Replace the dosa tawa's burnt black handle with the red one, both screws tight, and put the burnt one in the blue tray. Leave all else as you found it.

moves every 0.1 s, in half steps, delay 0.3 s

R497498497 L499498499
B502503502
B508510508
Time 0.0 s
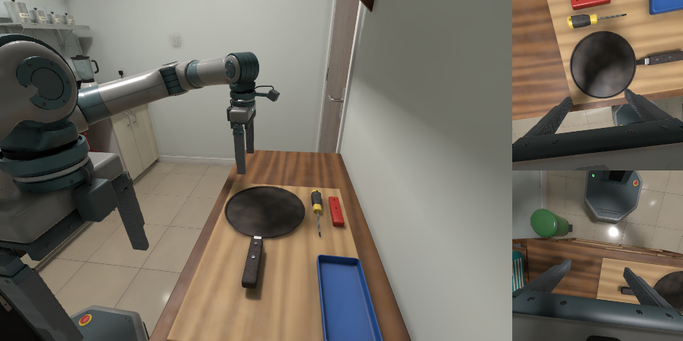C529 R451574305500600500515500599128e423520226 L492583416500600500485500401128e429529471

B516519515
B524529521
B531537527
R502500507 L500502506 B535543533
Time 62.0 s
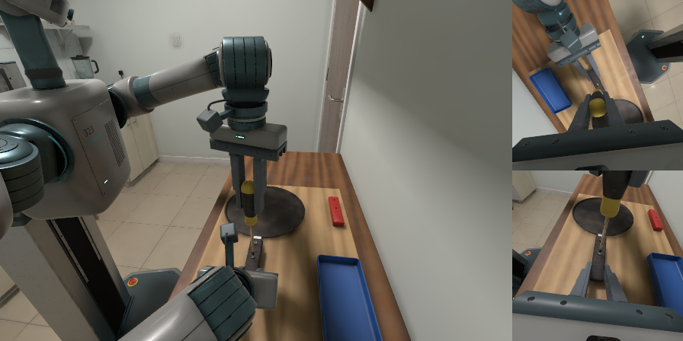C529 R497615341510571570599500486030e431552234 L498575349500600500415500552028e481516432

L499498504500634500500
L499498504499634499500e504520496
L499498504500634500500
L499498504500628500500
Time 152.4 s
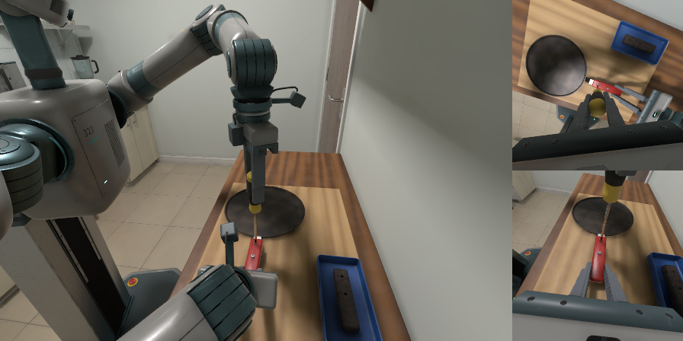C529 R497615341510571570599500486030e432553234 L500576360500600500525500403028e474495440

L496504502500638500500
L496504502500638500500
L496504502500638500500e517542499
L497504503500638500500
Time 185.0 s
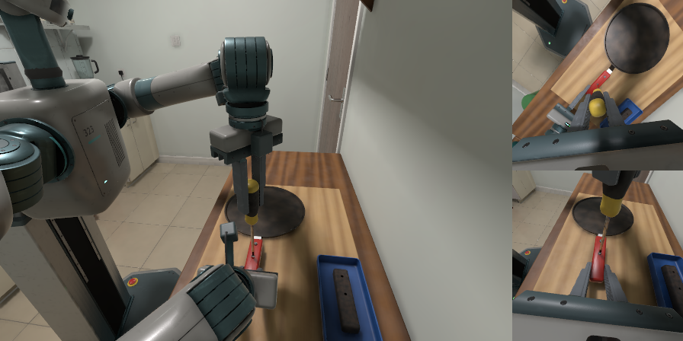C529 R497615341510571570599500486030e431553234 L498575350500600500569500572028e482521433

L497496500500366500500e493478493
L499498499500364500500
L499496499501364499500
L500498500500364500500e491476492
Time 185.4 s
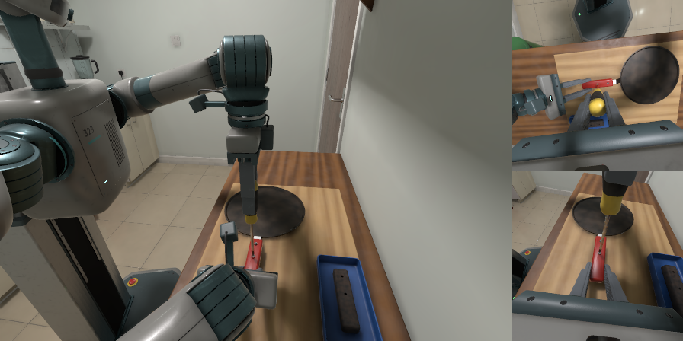C529 R497615341510571570599500486030e431553234 L498575349500600500499500600028e481517433

L499496501500366500500
L500498503500366500500
L499498501500366500500e488472492
L499498501500364500500
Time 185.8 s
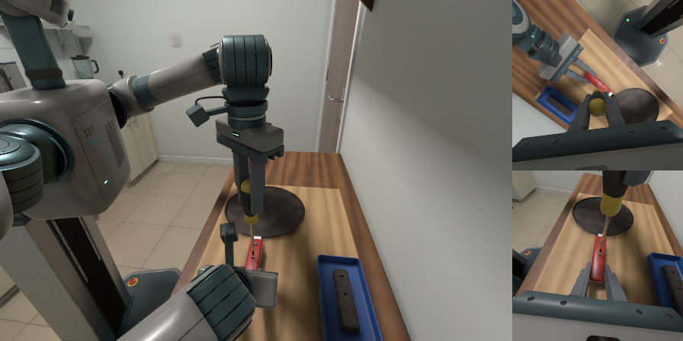C529 R497615341510571570599500486030e431553234 L498575349500600500425500566028e480513432

L499496501500364500500
L500496503500364500500e487472491
L500498503500366500500
L500498503500366500500e483466489
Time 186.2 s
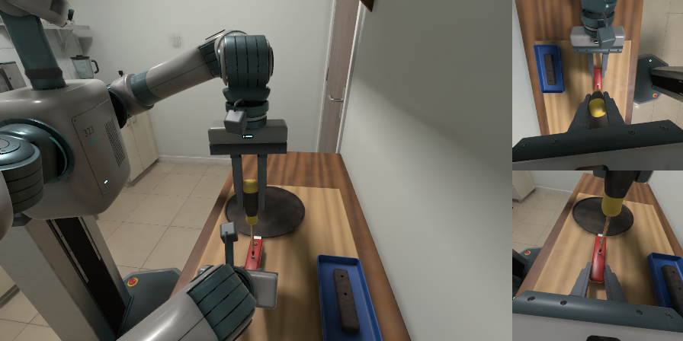C529 R497615341510571570599500486030e431553234 L498575349500600500401500489028e478507432

L499498504500364500500
L499496504500364500500e480464490
L499496504500364500500
L496496504500366500500e475464486
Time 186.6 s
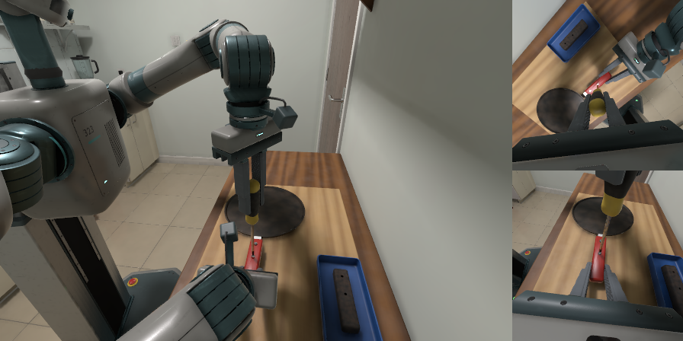C529 R497615341510571570599500486030e432553234 L498575349500600501441500419028e475502431

L496498504500366500500
L496498504500364500500e472462483
L497498503500372500500
L497504503500412500500
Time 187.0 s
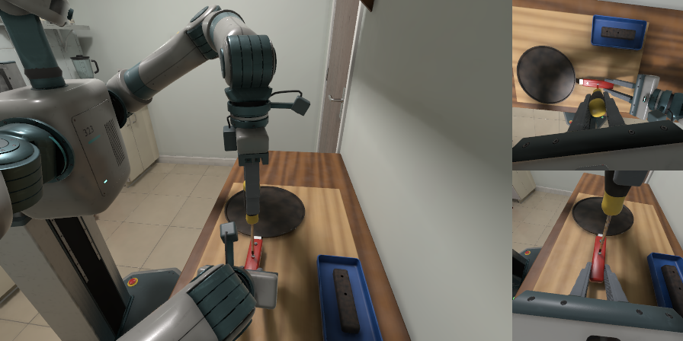C529 R497615341510571570599500486030e432553234 L498575349499600501521501402028e472495429

L497512503500464500500e506512497
L499512501499532499500e526536510
L499506501499588499500e533548514
L499506501500622500500
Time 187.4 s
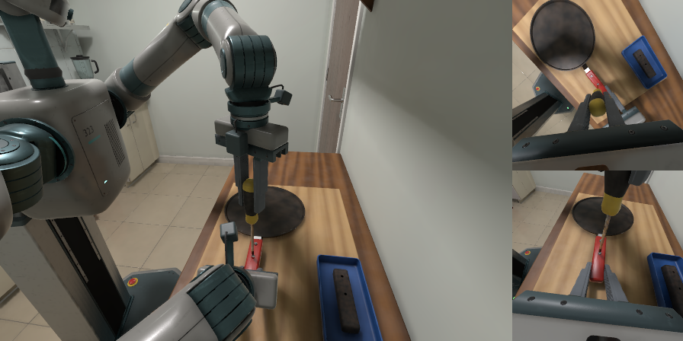C529 R497615341510571570599500486030e432553234 L498575350499600500582501443028e467489427

L499504501500634500500
L499504501500636500500e527550509
L499504501500638500500
L497504500500638500500e520542502
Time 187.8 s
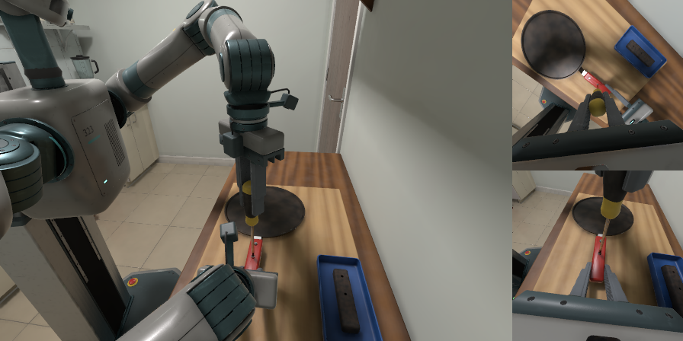C529 R497615341510571570599500486030e432553234 L498576349500600500556500417028e471495429

L497504500500638500500
L497504500500636500500e517540499
L497504500500636500500
L497504500500636500500e515538498
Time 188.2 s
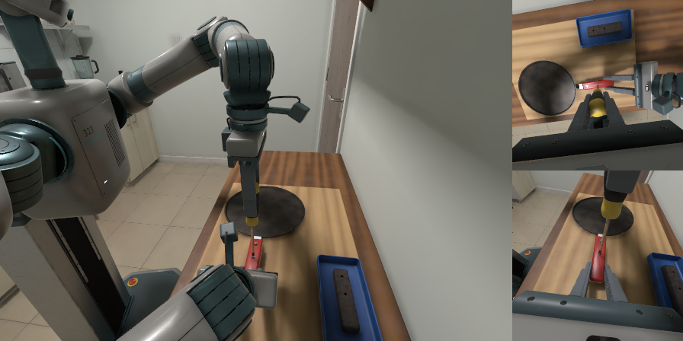C529 R497615341510571570599500486030e432553234 L498576349500600500476500403028e476502431

L496504502500638500500
L496504502500634500500e511534499
L496504502500630500500e507524498
L497504503500630500500e506520500
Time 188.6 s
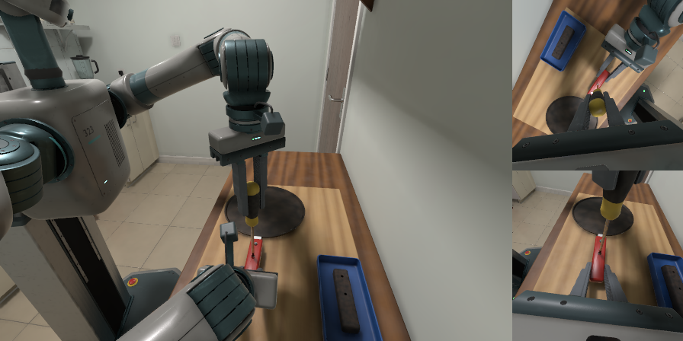C529 R497615341510571570599500486030e432553234 L498576349500600500412500453028e478508432

L496504504500632500500
L496504504500636500500e508526500
L496504504500636500500
L497504503500638500500e507526498
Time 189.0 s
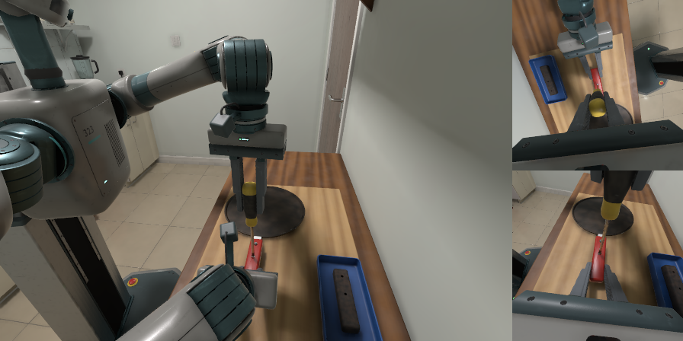C529 R497615341510571570599500486030e432553234 L498576349500600500405500531028e480512432

L497504503500638500500
L499504504500638500500
L499504504500636500500e506526500
L499504504500636500500
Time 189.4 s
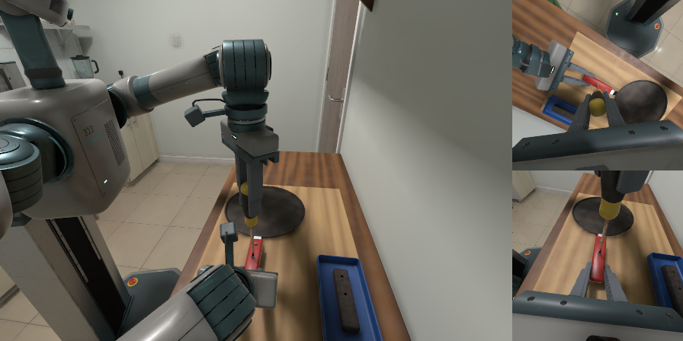C529 R497615341510571570599500486030e432553234 L497576349500600500458500591028e481516433

L499504504500634500500
L499504504500600500500
L499504504500556500500
hold
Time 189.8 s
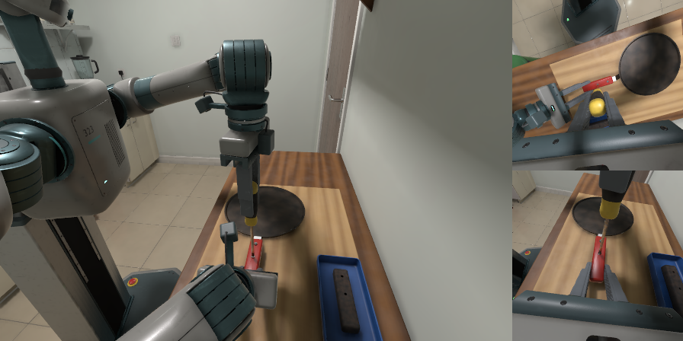C529 R497615341510571570599500486030e432553234 L498576349500600500540500592028e482520433

hold
hold
L499496501500500500500
L499488501500492500500
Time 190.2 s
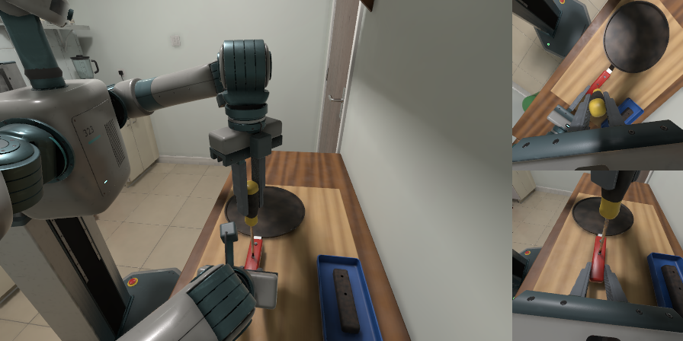C529 R497615341510571570599500486030e432553234 L498576350500600500575500566028e483522433

L499488501500454500500e496484496
L496490502500410500500e494478497
L496494502500378500500e494478497
L497496500500368500500
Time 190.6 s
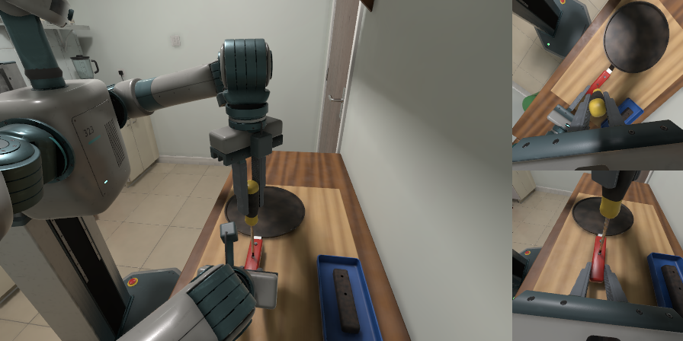C529 R497615341510571570599500486030e431553234 L498576350500600500573500568028e483522433

L497496500500366500500e494480495
L497498500500366500500
L499498499500366500500e491476495
L497498500500364500500
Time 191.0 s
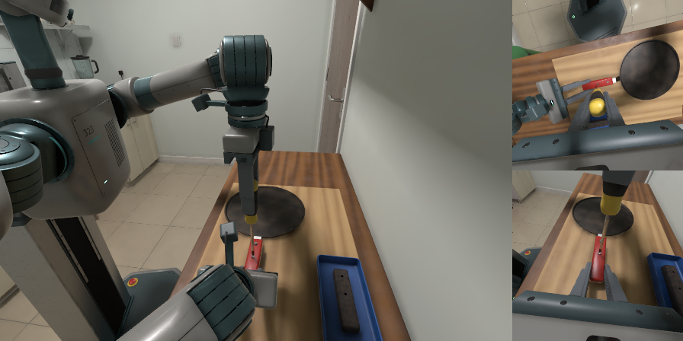C529 R497615341510571570599500486030e431553234 L498575349500600500510500600028e482518433

L500498500500364500500
L499496501501364499500e490474491
L500496500500366500500
L499496501500366500500e487470491
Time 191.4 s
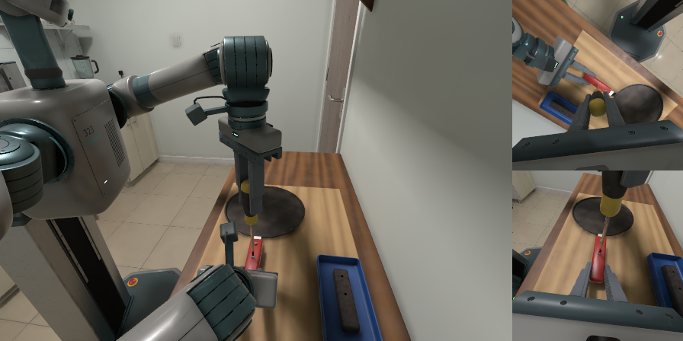C529 R497615341510571570599500486030e431553234 L498575349500600500433500574028e480514433

L499498501500366500500
L500498503500364500500e487470491
L500498503500364500500
L500496503500364500500e484468491
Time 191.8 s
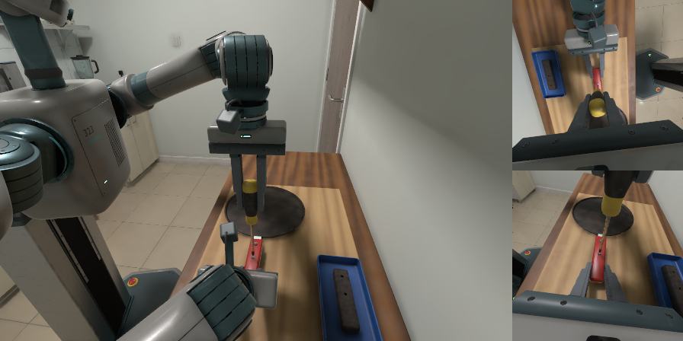C529 R497615341510571570599500486030e432553234 L498575349500600500400500500028e479509432

L499498504500364500500
L499496504500364500500e481466488
L499498504500366500500
L499496504500366500500e480466487
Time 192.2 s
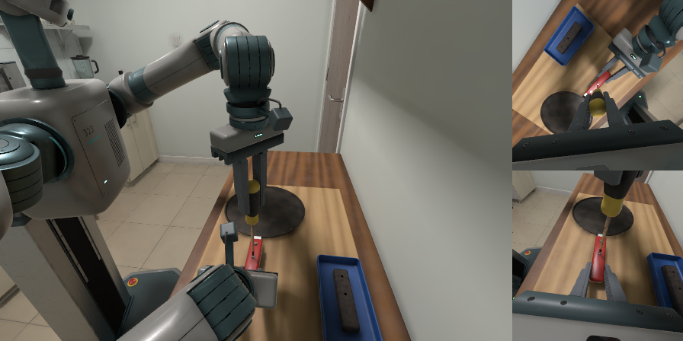C529 R497615341510571570599500486030e432553234 L498575349500600501434500425028e476503431

L497498503500366500500
L496496504500364500500e474462484
L496496504499364499500
L496498504499372499500
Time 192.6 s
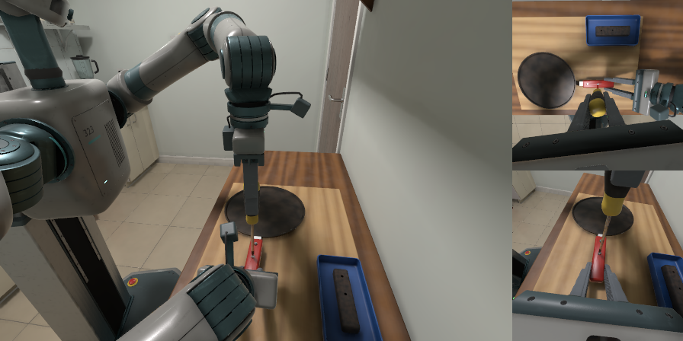C529 R497615341510571570599500486030e432553234 L498575349499600501511501401028e473497430

L497506503500412500500
L497514503500464500500e505510494
L499512501500534500500e523534505
L499506501500588500500
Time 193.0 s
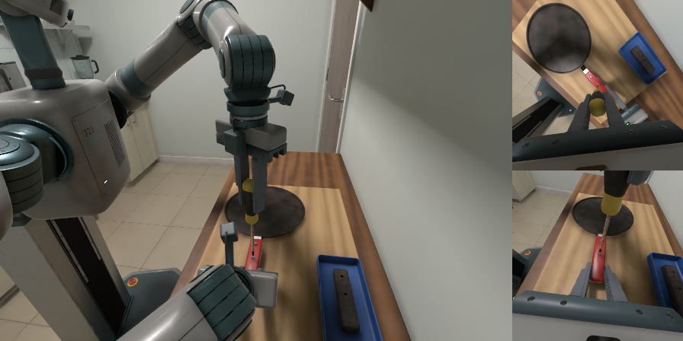C529 R497615341510571570599500486030e432553234 L498575350500600500579500439028e468490428

L499506501500622500500
L500504500500634500500e532552510
L499504501500636500500
L499504501499636501500e524546503
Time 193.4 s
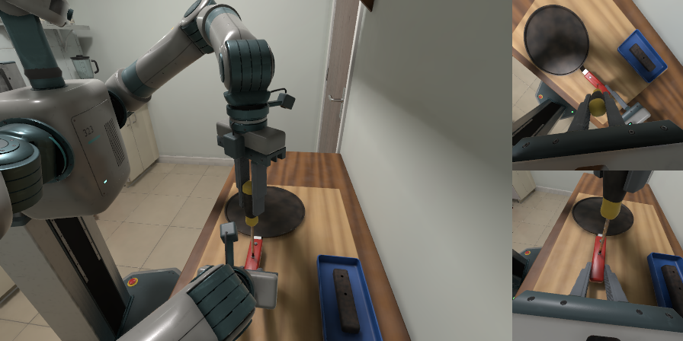C529 R497615341510571570599500486030e432553234 L498576350500600500564500423028e470492429

L499504501499636501500
L497504500500638500500
L497504500500638500500e517542499
L497504500500638500500
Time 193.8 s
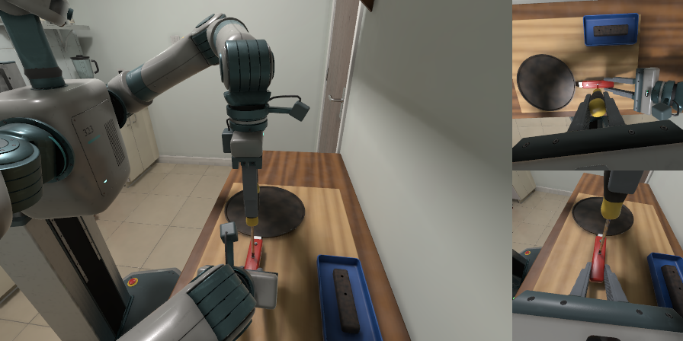C529 R497615341510571570599500486030e432553234 L498576349500600500487500401028e475500431

L496504502500638500500e514536499
L496504502500636500500
L496504502500634500500
L496504502500630500500e508526500
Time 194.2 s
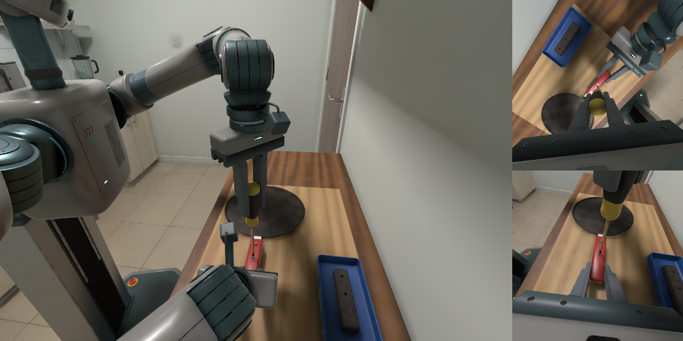C529 R497615341510571570599500486030e432553234 L498576349500600500417500444028e477507431

L496504504500630500500e506516500
L496504504500632500500
L496504504500636500500e508526500
L496504504500638500500
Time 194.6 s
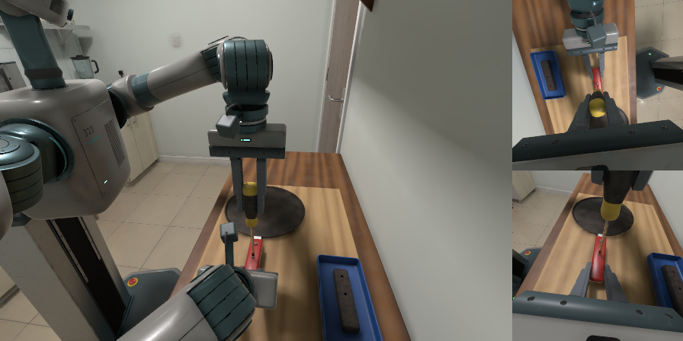C529 R497615341510571570599500486030e432553234 L498576349500600500402500521028e480512432

L496504504500638500500e508530497
L499504504500636500500
L499504504500636500500e507528498
L499504504500638500500
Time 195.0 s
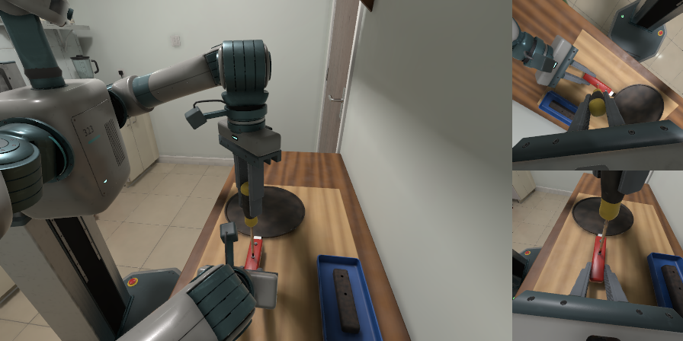C529 R497615341510571570599500486030e432553234 L497576349500600500449500586028e481515433

L499504504500638500500e506524497
L499504504500634500500
L499504504500600500500
hold
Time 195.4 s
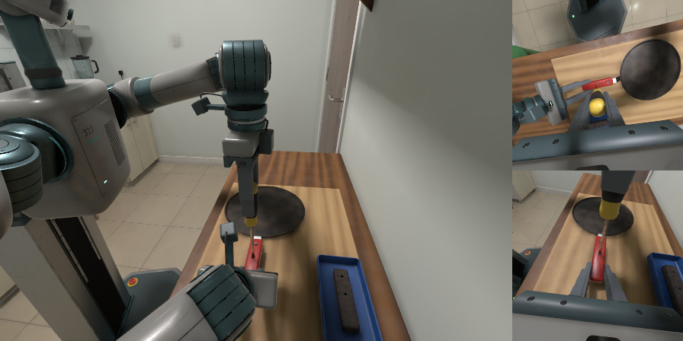C529 R497615341510571570599500486030e432553234 L497576349500600500530500595028e482519433

L497504503500520500500
hold
hold
L499496501
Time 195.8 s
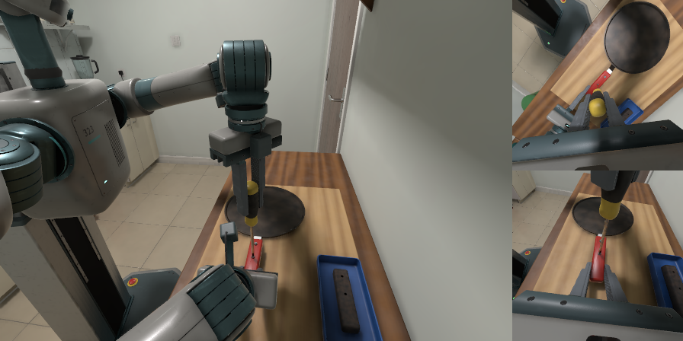C529 R497615341510571570599500486030e432553234 L498576350500600500574500567028e483522433

L499488501499494501500
L499488501500454500500e496486496
L496490502500410500500e494480497
L496494502500378500500e494478495
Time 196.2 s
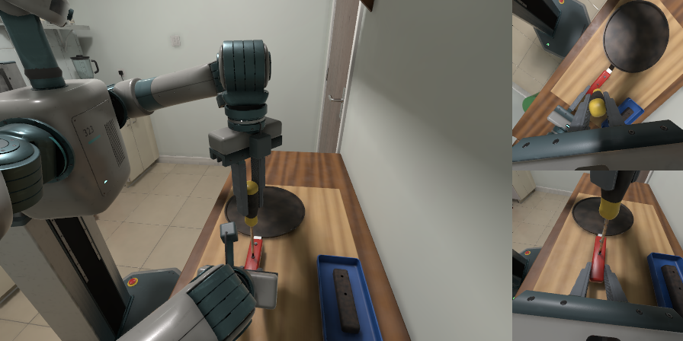C529 R497615341510571570599500486030e432553234 L498576350500600500575500566028e483522433

L497496500500368500500
L497496500500366500500e494480495
L499498499500366500500
L499496499500364500500e491476495
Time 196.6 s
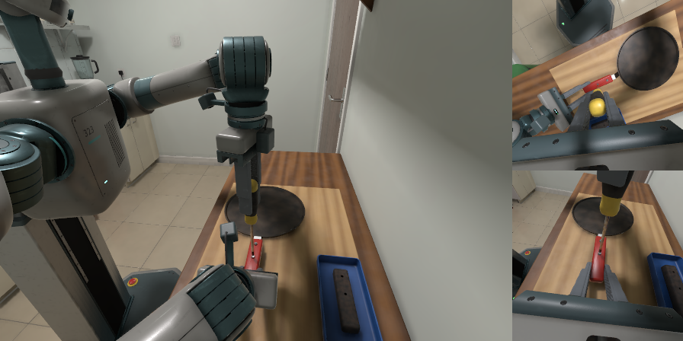C529 R497615341510571570599500486030e431553234 L497575349500600500530500595028e482519433

L499498501500364500500
L499498501500364500500e490474493
L499498501500366500500
L500496500500366500500
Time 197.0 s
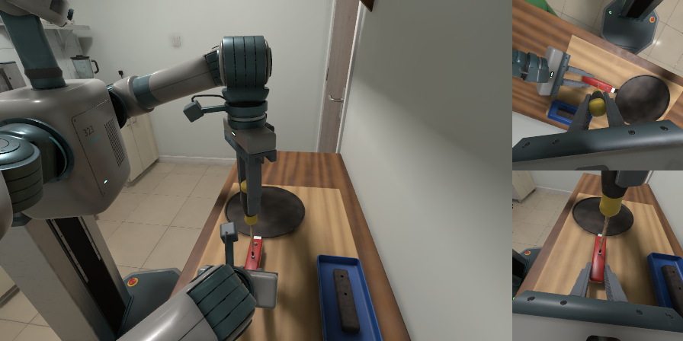C529 R497615341510571570599500486030e431553234 L498575349500600500449500586028e481515433

L501496501500366500500e488472489
L499498501500364500500
L500498503500364500500
L497498503500364500500e487470491
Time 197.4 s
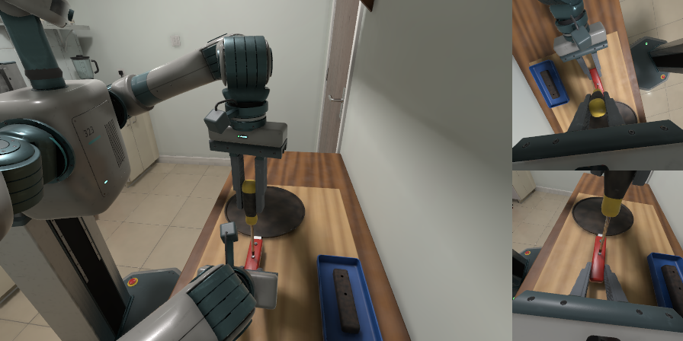C529 R497615341510571570599500486030e431553234 L498575349500600500402500520028e479510432

L499496504500364500500
L499498504500366500500e483466489
L499498504500366500500
L499498504500366500500e480466487
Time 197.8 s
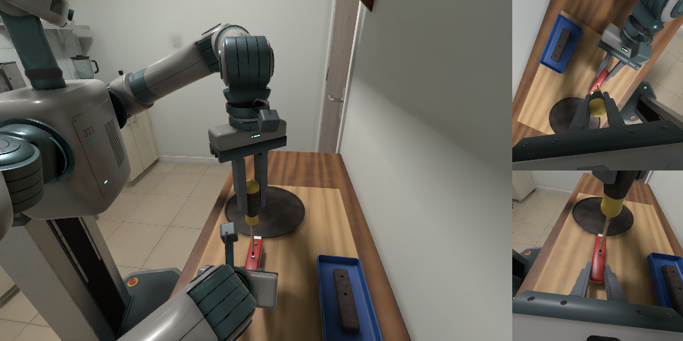C529 R497615341510571570599500486030e431553234 L498575349500600500420500441028e477505432

L499496504500364500500
L497496503500364500500e477464484
L497496503500364500500
L497496503500364500500e472462480
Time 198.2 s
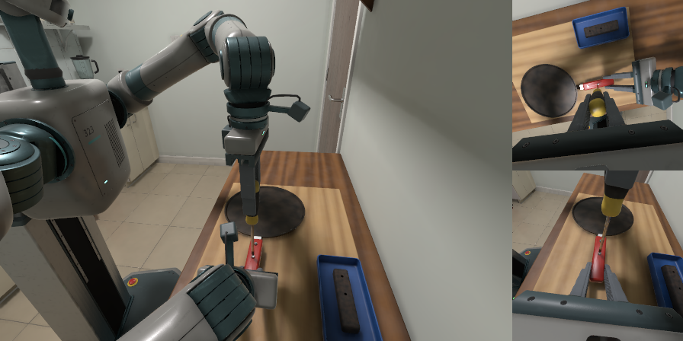C529 R497615341510571570599500486030e431553234 L498575349500600501490501401028e473498430

L497498503499372499500
L497506503499412499500
L497512503500464500500e506512497
L497512503500534500500e527540509
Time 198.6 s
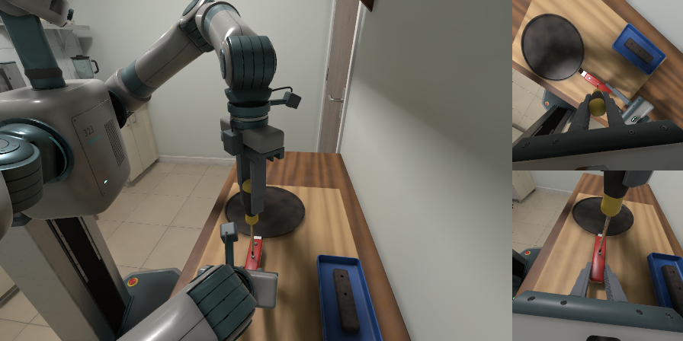C529 R497615341510571570599500486030e432553234 L498575350499600500567501426028e469491428

L499506501500588500500e533550514
L499506501500622500500
L499504501499634501500
L499504501500636500500e527550509
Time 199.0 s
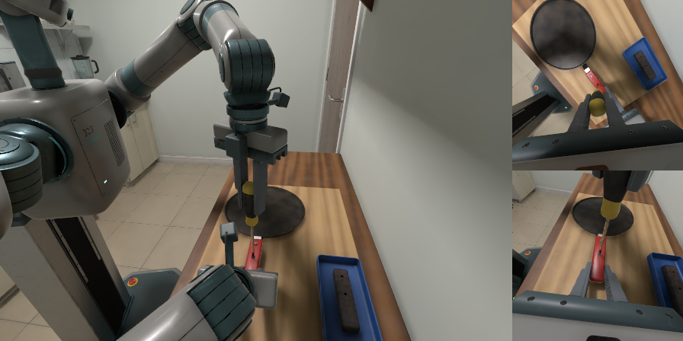C529 R497615341510571570599500486030e432553234 L498576350500600500577500436028e468490427

L499504501499638501500
L497504500500638500500e521544503
L497504500500638500500
L497504500500638500500e517538499
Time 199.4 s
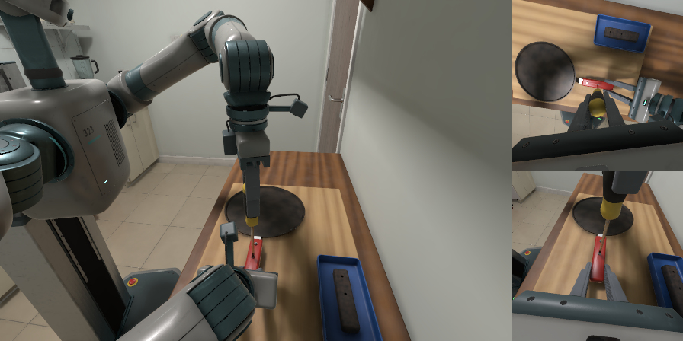C529 R497615341510571570599500486030e432553234 L498576349500600500507500400028e474498430

L497504500500638500500
L497504500500636500500
L496504502500636500500e514538497
L496504502500634500500
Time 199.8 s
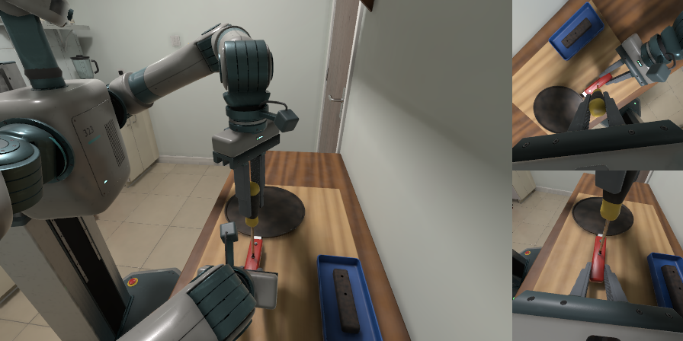C529 R497615341510571570599500486030e432553234 L498576349500600500431500428028e477505432

L497504503500630500500e507522498
L497504503500630500500e506518500
L496504504500632500500
L496504504500636500500e508526500
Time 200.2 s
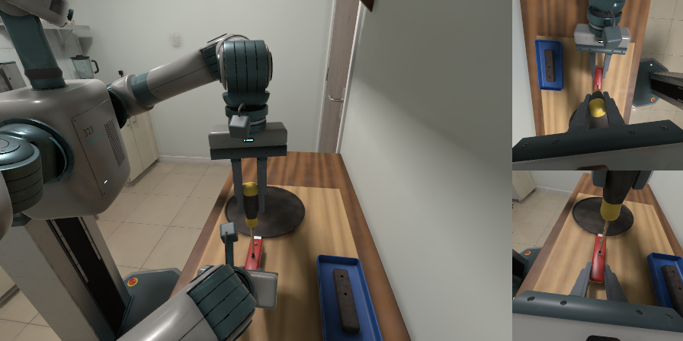C529 R497615341510571570599500486030e432553234 L498576349500600500400500502028e479511432

L496504504500638500500
L497504503500638500500
L497504503500638500500e507528495
L499504504500636500500
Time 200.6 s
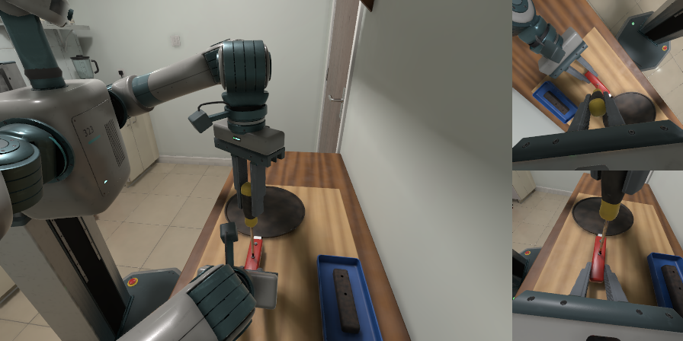C529 R497615341510571570599500486030e432553234 L498577349500600500432500574028e480513432

L499504504500636500500
L499504504500638500500e507530498
L499504504500636500500
L499504504500600500500
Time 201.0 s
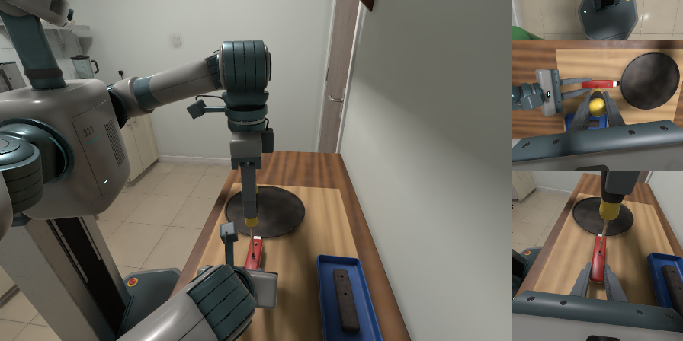C529 R497615341510571570599500486030e432553234 L498577349500600500509500600028e481518433

L499504504500554500500
hold
hold
L497504503500502500500
